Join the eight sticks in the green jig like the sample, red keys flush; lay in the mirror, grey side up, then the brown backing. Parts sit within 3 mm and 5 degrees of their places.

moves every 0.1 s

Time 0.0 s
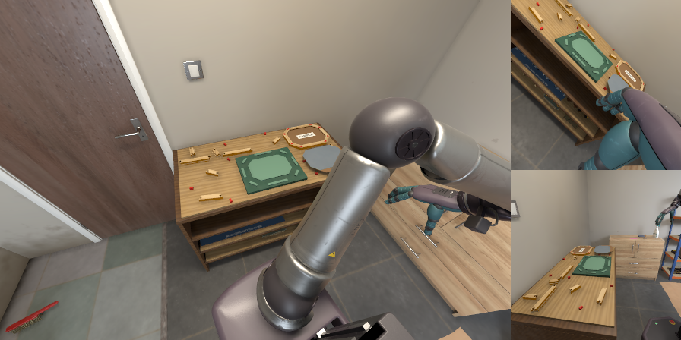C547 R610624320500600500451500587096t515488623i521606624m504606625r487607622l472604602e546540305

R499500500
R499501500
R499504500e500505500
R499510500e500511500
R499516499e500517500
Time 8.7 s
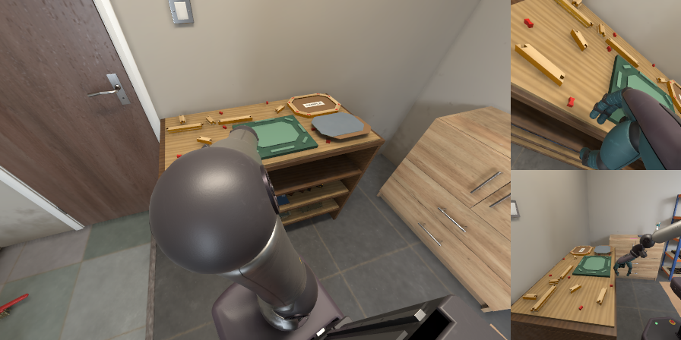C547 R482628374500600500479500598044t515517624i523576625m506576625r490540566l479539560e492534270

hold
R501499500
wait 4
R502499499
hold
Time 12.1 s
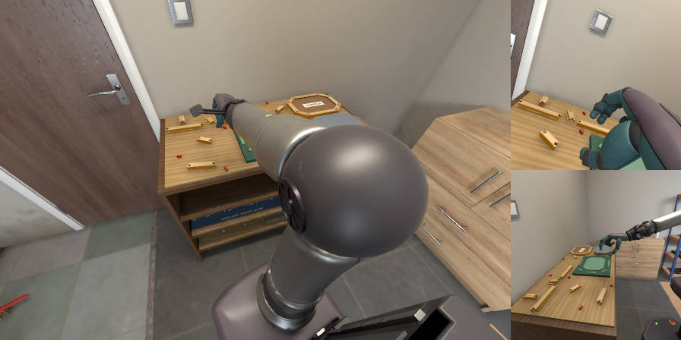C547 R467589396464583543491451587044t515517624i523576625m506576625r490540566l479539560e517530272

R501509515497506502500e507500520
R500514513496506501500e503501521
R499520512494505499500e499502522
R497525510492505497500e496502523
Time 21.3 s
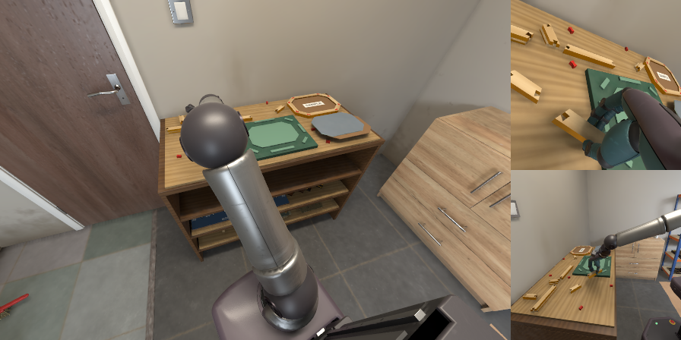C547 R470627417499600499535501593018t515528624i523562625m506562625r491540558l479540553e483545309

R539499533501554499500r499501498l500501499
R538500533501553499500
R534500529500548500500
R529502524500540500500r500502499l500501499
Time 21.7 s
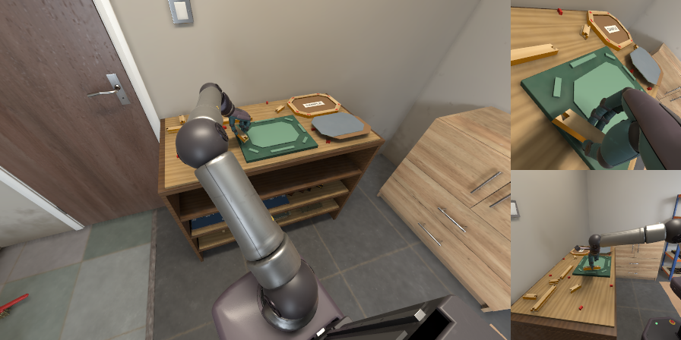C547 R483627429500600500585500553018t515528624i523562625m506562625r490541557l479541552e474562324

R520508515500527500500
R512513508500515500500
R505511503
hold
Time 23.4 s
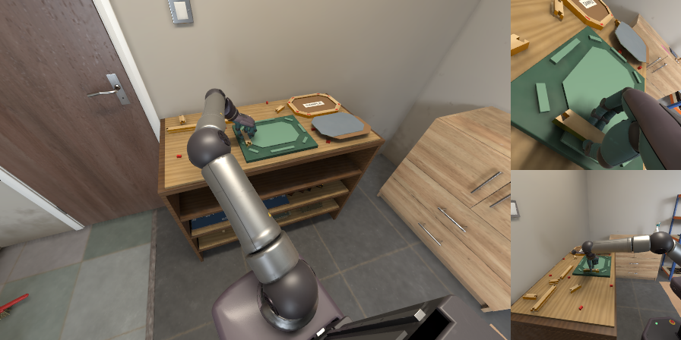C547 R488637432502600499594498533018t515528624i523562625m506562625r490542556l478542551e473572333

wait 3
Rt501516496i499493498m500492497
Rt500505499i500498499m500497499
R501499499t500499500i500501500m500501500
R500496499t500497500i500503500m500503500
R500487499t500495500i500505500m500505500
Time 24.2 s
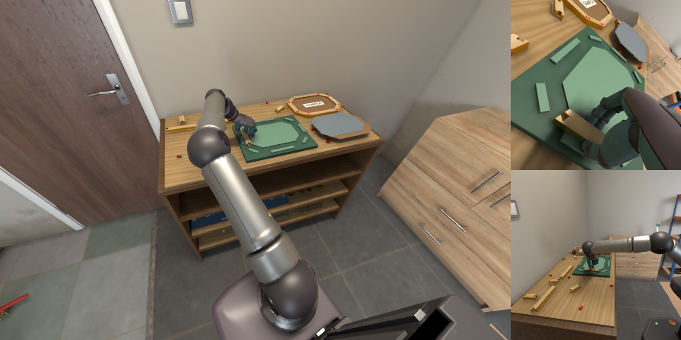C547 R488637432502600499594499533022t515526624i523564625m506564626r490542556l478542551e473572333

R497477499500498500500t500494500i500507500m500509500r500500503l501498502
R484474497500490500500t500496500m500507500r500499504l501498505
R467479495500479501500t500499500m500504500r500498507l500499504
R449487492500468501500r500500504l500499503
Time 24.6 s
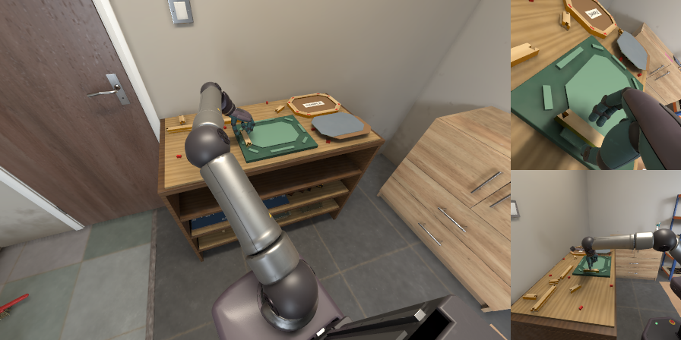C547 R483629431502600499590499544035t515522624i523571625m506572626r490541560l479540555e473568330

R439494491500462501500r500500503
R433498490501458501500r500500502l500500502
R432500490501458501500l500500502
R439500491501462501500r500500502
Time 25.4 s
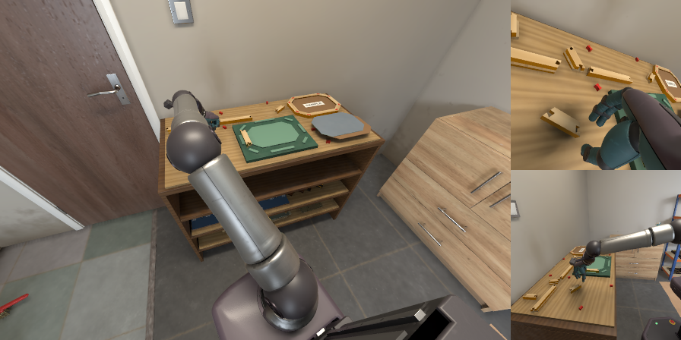C547 R446629427500600500532500595034t515522624i523571625m506572626r490541566l479539559e471559318

R498504499
hold
R501499499500500500500
hold
R501499500
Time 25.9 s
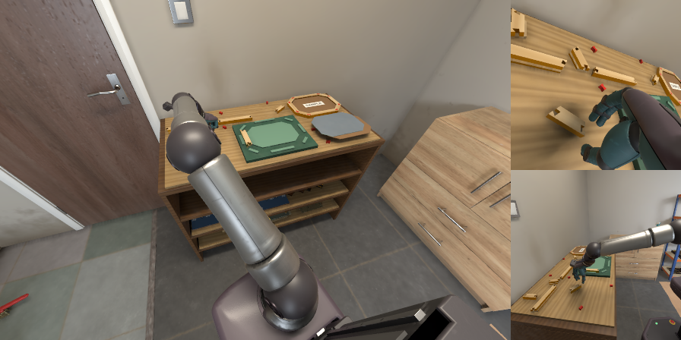C547 R445631426500600500530500595034t515522624i523571625m506572626r490540566l479539559e471559318

R499502503
R497504507
R493507511500499500500
R491509514
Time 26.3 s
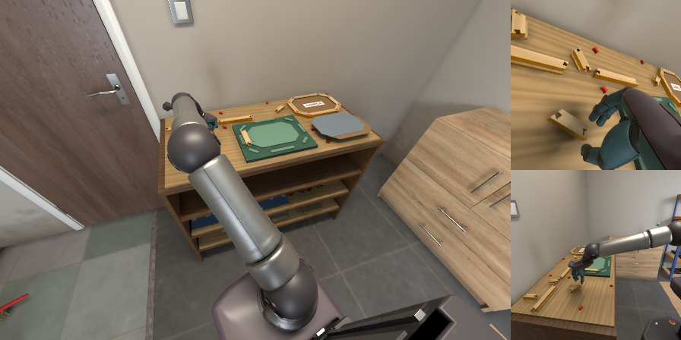C547 R443632429500600500530500595034t515522624i523571625m506572626r490540566l479539559e470561321

R489512516
R490515515
R494517511
R497516505
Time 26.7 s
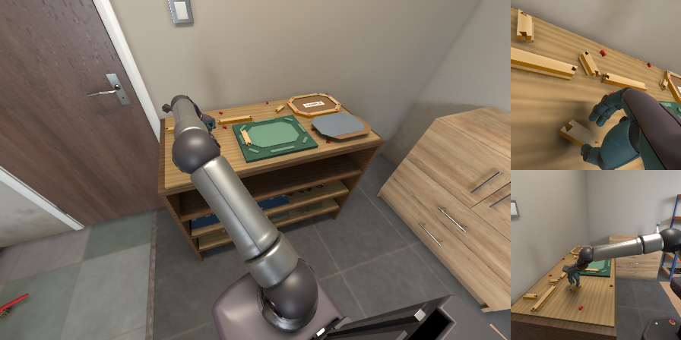C547 R440637434501600500529500596034t515522624i523571625m506572626r490540566l479539559e468569326

R500513501
R501509500
R501505499
hold
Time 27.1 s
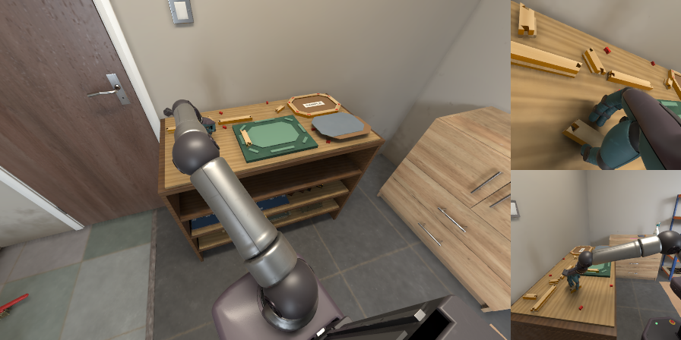C547 R439641434501600500529500596034t515522624i523571625m506572626r490540566l479539559e468570327

hold
hold
R501499500t500505500i500496500m500494500
hold
Rt500505500i500496500m500494500
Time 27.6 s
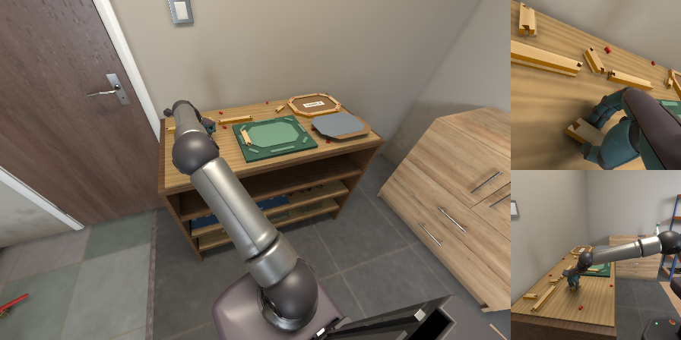C547 R439641434500600500529500596027t515525624i523568625m506568626r490540566l479539559e468570327

Rt500504500i500496500m500494499
Rt500504500i500496500m500497500
Rt500499500i500496500m500500499
Ri500498500m500501500
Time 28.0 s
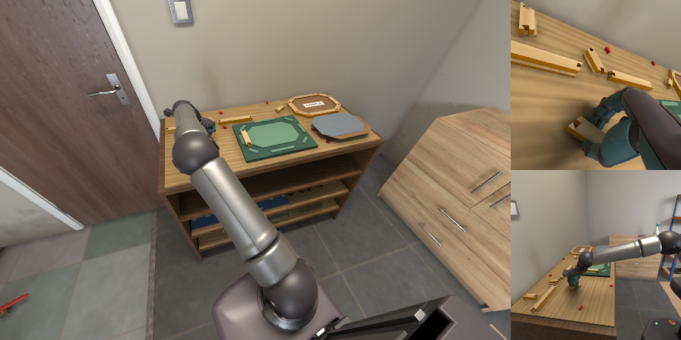C547 R439641434500600500529500596022t515527625i523565625m506564626r490540566l479539559e468570327

Rt500509498i500498499m500495498r500500499
Rt501518495i499495498m499491497r500500497l500500498
Rt502523493i499491497m499489496
R501497499i499490497r500500497l501500497
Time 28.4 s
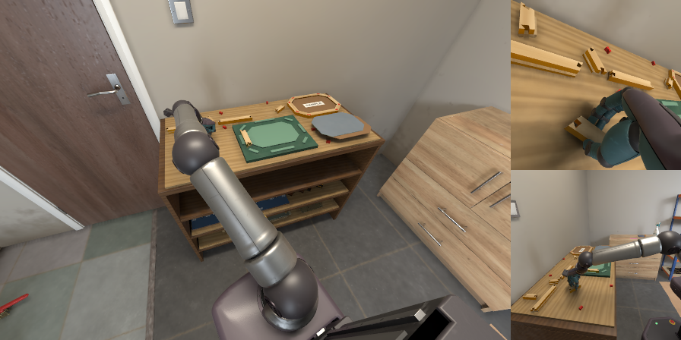C547 R439641434500600500529500596019t515530624i523564625m506563625r490540564l479539558e468570327

R501488499t502520494m500489496r500500497
R502476499i499490497r500500497l501501498
R509464498t501520493r500500497l500500498
R519460495500501501500
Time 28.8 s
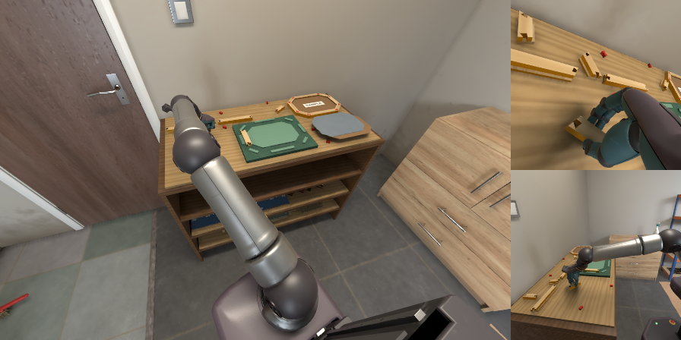C547 R440635434501600500529500596018t515530624i524564625m507563625r490540561l479540555e469568326

R538469489500503501500r500500497l500500498
R555483483500505500500
R566494480500506500500
R569498479500506500500r499501498l500501498
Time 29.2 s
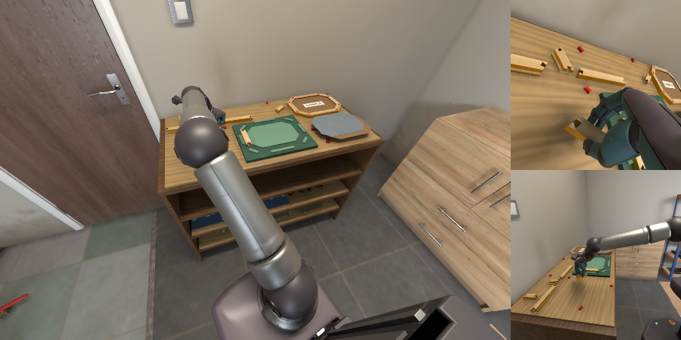C547 R456627429500600500534500594018t515530624i524564625m507563625r491540558l479540553e476556319

R571500479499506500500
R570500478499506500500
R570500479500506500500r500502499l500501499
R568500479500506500500
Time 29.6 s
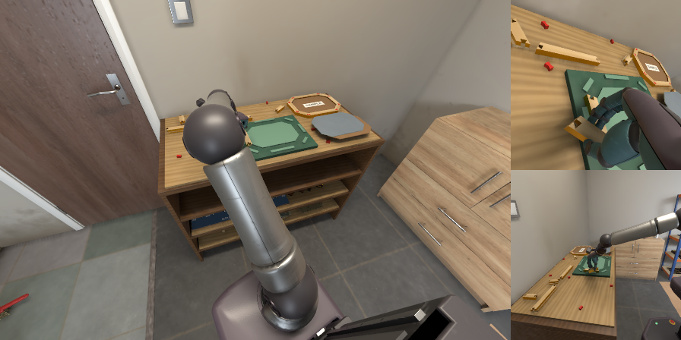C547 R480627422500600500540500591018t515530624i524564625m507563625r490541556l478541551e484547312

R561501481500506499500
R551502484500505499500
R533508489
R518512494
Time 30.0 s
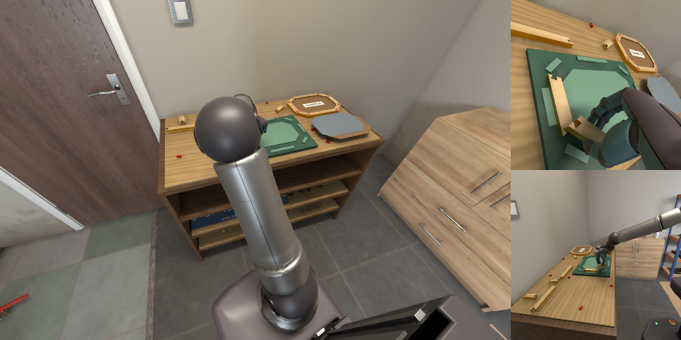C547 R499628417500600500546500589018t515530624i524564625m507563625r490542556l478542551e490542309

R507511498
R502506499
hold
hold
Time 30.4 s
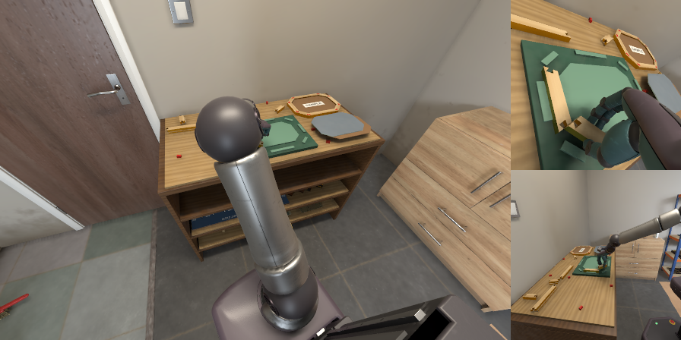C547 R501631416500600500546500589018t515530624i524564625m507563625r490542556l478542551e490543309

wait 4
R500499499
hold
hold
hold
R499500495500499499500
R498501491500498497500
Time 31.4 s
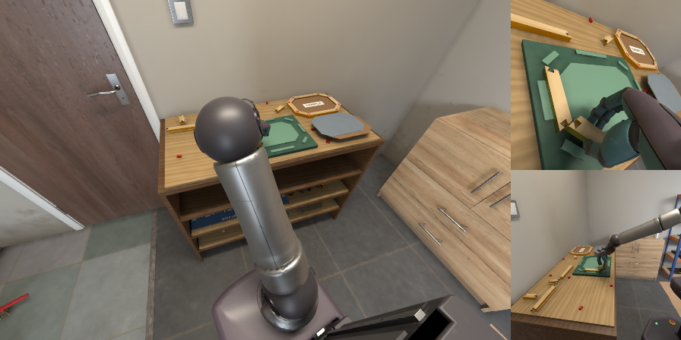C547 R500631415501600500545500589018t515530624i524564625m507563625r490542556l478542551e490542309

R498505492
R499508495
R500509501
R501507504
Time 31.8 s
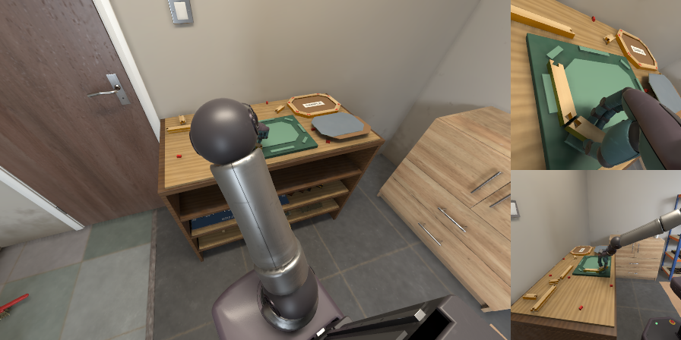C547 R500634414503600500544499590018t515530624i524564625m507563625r490542556l478542551e488543308

R502505504
R501504502
R500503499
R500504498
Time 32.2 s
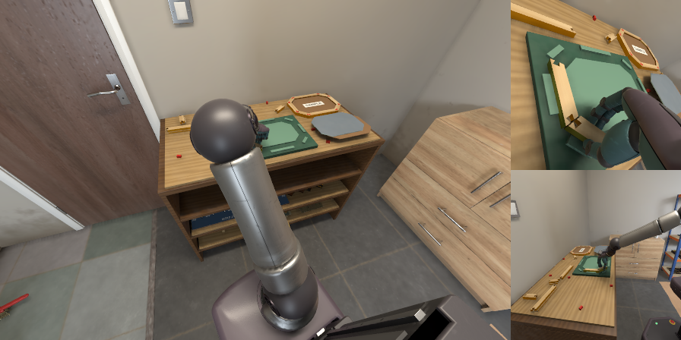C547 R500635415503600500544499590018t515530624i524564625m507563625r490542556l478542551e488544310

R500504498
R500505499t502519494m499488495r500501500
R500504499
hold
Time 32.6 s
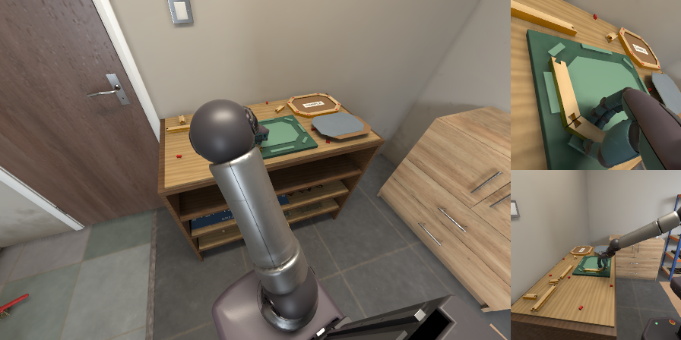C547 R500637415503600500544499590018t515530624i524564625m506563625r490543556l478542551e487544310

hold
hold
R500500498
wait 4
Rt501510498i499495499m500494498
Rt500501500i500500501m500499500
R501499499t500498500i500502500m500502500
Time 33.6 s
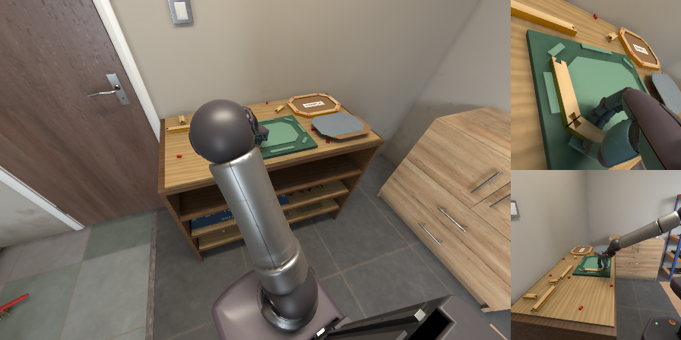C547 R499637415503600500544499590020t515529624i524564625m507564626r490543556l478542551e487544310

R501497499t500496500i500504500m500504500
R501492499t500496499i500504499m500504499
R501484499t500497500m500503500
R501477499i500501500m500503500r500498503l500498504
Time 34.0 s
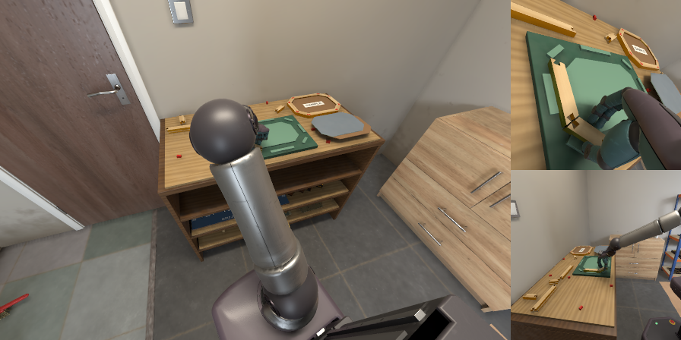C547 R500635414503600500544499590028t515525624i524569625m507568625r490543556l478542551e488543309

R501474500i500501500r500498506l500499503
R500477500r500499504l501498506
R501482500i500501500r500500502
R501489499r500500502l500500503
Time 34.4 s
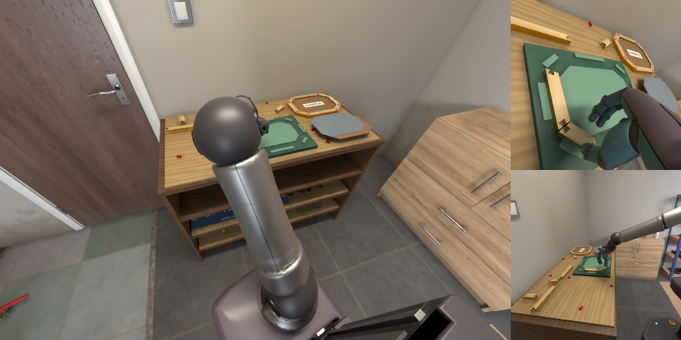C547 R499627414503600500544499590030t515524624i524569625m507570625r490541561l479539556e490541307

Rl500500502
Rr500500502l500500502
Rr500500502
Rr500500502
Rr500500502 B501500500
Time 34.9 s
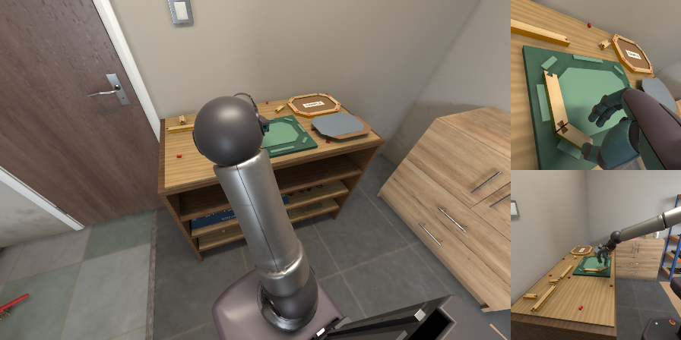C547 R500625414503600500544499590030t515524624i524570625m507570625r490541564l478539559e490541306

B507500500
Rr500499501 B520500500
Rr500499501 B534500500
B547500500
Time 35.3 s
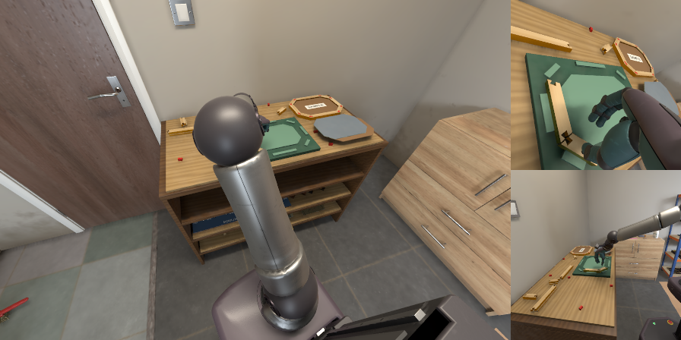C546 R499625415503600500544498590030t515524624i524570625m507570625r490540566l478539559e490541307

B555500500
B559501500
B559501500
B556500500
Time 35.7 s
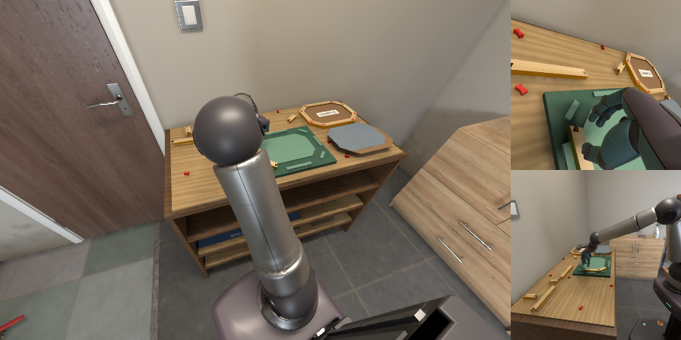C547 R500626414503600500544499590030t515524624i524570625m507570625r490540566l478539559e490541306

B549500500
R502498499501500500500 B539500500
R501498498 B526500500
B512500500
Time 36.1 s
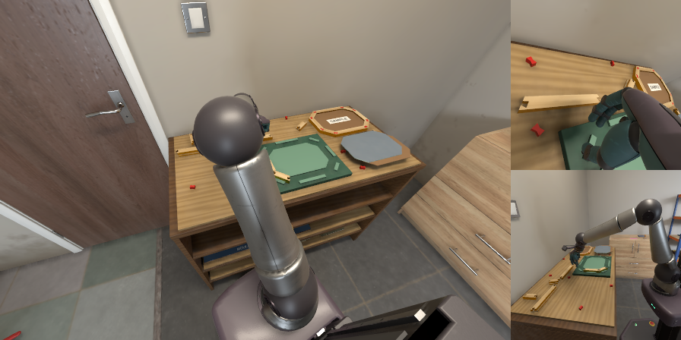C547 R500626414503600500544498590030t515524624i524570625m507570625r490540566l478539559e491541305

hold
hold
hold
hold
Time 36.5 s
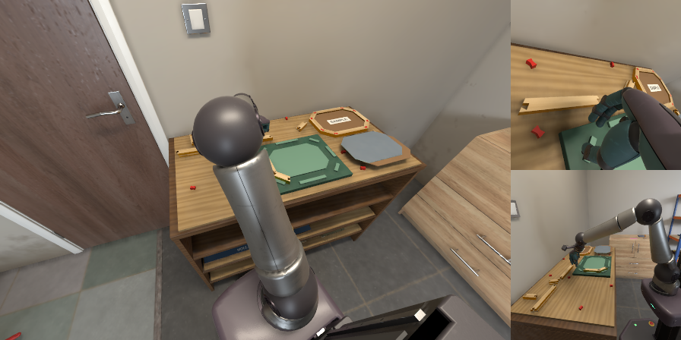C547 R499625414503600501544498590030t515524624i524570625m507570625r490540566l478539559e490541306

hold
hold
hold
R491500499500496500500t500498500i500501500m500501500
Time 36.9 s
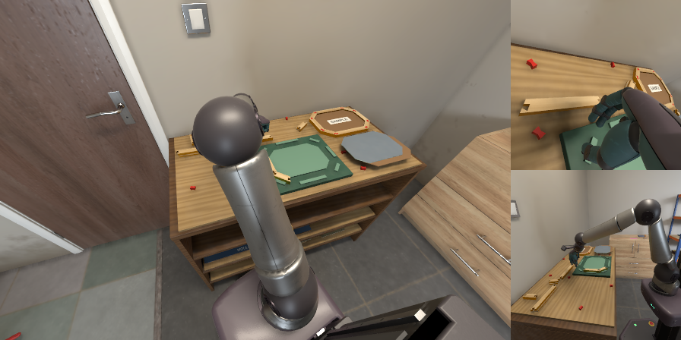C547 R499625415503600501544498590030t515524624i524570625m507570625r490540566l478539559e490541306

R479500498500493500500
R465501498500488501500
R455501497500484501500
R446502497500481501500
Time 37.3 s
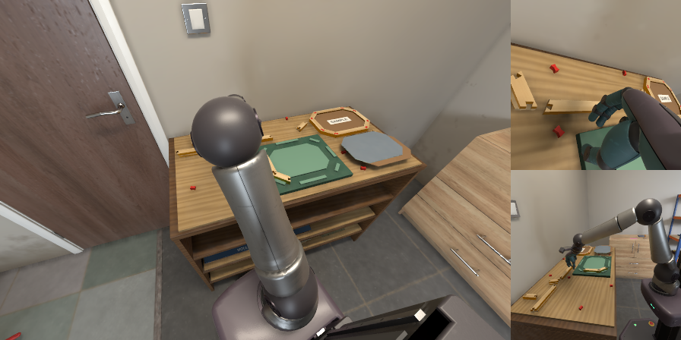C547 R489626414503600501533498594033t515522624i524571625m507571625r490540566l478539559e490541305

R440502496500479501500
R437502496499478501500
R436502496499477501500
R437502497499477502500
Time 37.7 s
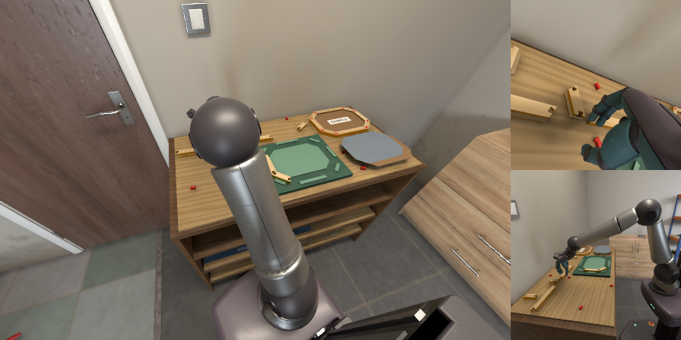C547 R467627413502600501507499600033t515522624i524571625m507571625r490540566l478539559e489541306

R438502497500477502500
R445501497500480502500
R454501497500483501500
R468505497500489501500
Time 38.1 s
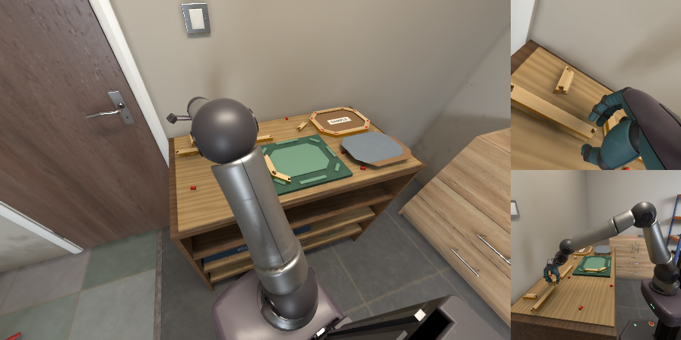C547 R447628412501600500481500598033t515522624i524571625m507571625r490540566l478539559e488543310

R482508498500494501500
R493508499
hold
R501501500500499500500
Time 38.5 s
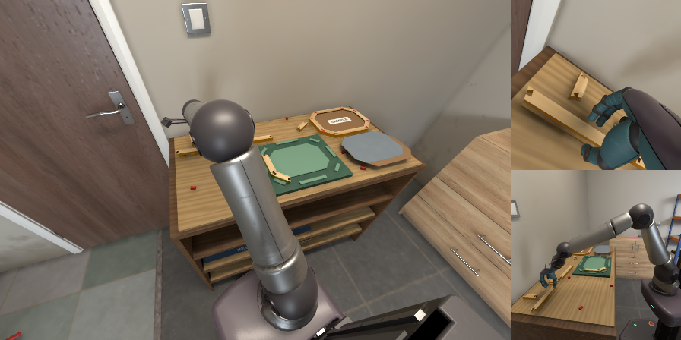C547 R442630412500600500476500597033t515522624i524571625m507571625r490540566l478539559e487545311

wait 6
R502499499
hold
hold
hold
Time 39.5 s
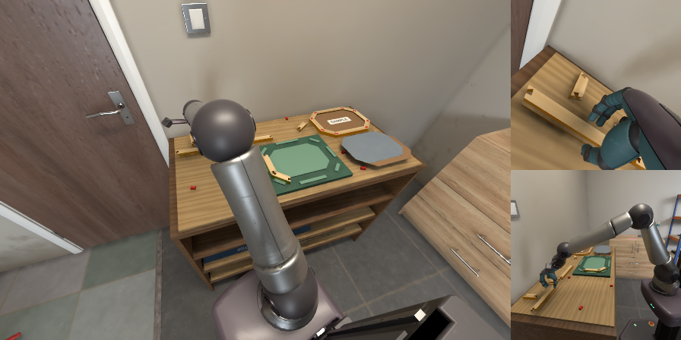C547 R442630412500600500475500597033t515522624i524571625m507571625r490540566l478539559e487545312

R497501501
R493503503
R488507505
R485509507
